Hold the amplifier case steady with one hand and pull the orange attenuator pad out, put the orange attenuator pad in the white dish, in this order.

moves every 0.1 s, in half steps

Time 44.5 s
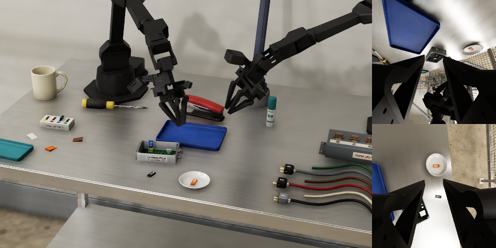C528 R501695607525589461467470411030 L533698637438577486520499402030

done
